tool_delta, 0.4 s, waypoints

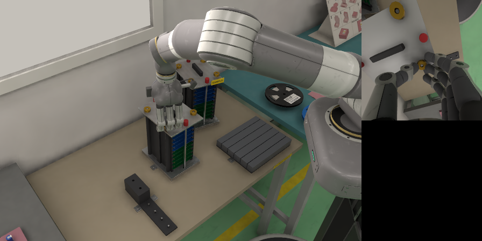R -37 794 898, 0 100 -3, 27 -3 -96, 14, tips 0 -19 176, 30 14 177, 0 18 177, -30 14 177. Base. Camera 1826, 1 66 75, 100 -1 0

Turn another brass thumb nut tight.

R503501505499501504510t500496499i500504499m500507500r500504499 B500500500
